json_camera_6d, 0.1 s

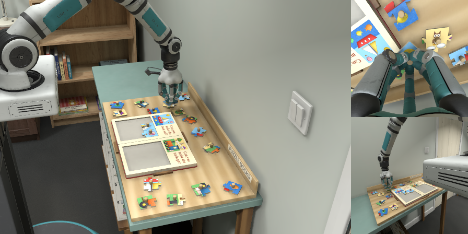R -22 -78 1695, -1 85 53, 91 -21 35, 6, tips 0 -10 146, 11 -3 146, 7 10 146, -6 9 146, -10 -3 146. Base. Camera 911, 1 -85 -53
{"arm": {"position": [-0.022, -0.078, 1.695], "rotation": [-0.410, -0.487, 0.771, 0.912, -0.209, 0.352], "gripper": 0.006, "thumb": [0.000, -0.010, 0.146], "index": [0.011, -0.003, 0.146], "middle": [0.007, 0.010, 0.146], "ring": [-0.006, 0.009, 0.146], "little": [-0.010, -0.003, 0.146]}, "base": [0.000, 0.000, 0.000]}

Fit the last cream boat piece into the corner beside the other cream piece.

{"arm": {"position": [-0.042, -0.068, 1.680], "rotation": [-0.055, -0.522, 0.851, 0.998, -0.014, 0.056], "gripper": 0.006, "thumb": [0.000, 0.006, 0.136], "index": [-0.014, 0.004, 0.129], "middle": [-0.008, -0.010, 0.129], "ring": [0.007, -0.011, 0.129], "little": [0.014, 0.004, 0.129]}, "base": [0.000, 0.000, 0.000]}
